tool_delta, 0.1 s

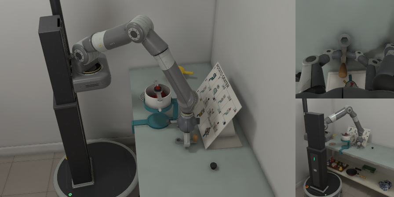R 161 1205 1241, 0 100 0, 3 0 100, 8, tips 0 -19 158, 30 115 164, 0 13 160, -30 115 165. Base. Camera 1212, -2 60 80, 100 3 0

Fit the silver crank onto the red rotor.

R500500492500500501492t500506497i500496503m500490495r500494504 B500500500
